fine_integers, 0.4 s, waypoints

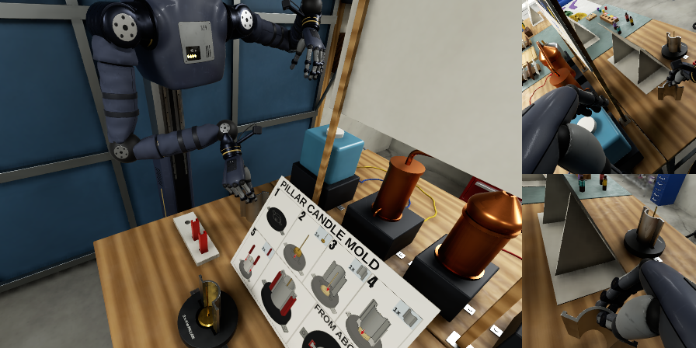R 452 -86 978, 42 26 -87, 52 -85 0, 0, tips 15 40 125, 24 53 125, 6 53 126, -10 41 58, -21 41 53. L 360 241 1295, -13 -22 -97, -87 50 0, 96, tips 15 12 123, 21 -106 124, 4 -106 125, -13 -107 122, -28 -104 102. Base. Camera 860 -591 1511, -50 66 -56, 77 64 7
45249,-8638,97788,-28033,-7893,-7438,0,1482,3964,12473,2363,5265,12545,620,5283,12585,-958,4092,5772,-2147,4062,5259,36040,24094,129521,14583,-25171,1926,9600,1507,1200,12308,2109,-10568,12423,399,-10621,12530,-1253,-10691,12154,-2811,-10440,10220,0,0,0

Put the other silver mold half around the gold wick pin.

45226,-8773,98376,-28028,-7885,-7446,36,1596,5083,12045,2234,4809,12327,622,4785,12309,-1020,4350,5543,-2144,4151,5076,36023,24079,129524,14583,-25172,1927,9600,1504,1197,12309,2112,-10565,12424,399,-10618,12530,-1256,-10691,12154,-2813,-10438,10222,-4,0,1
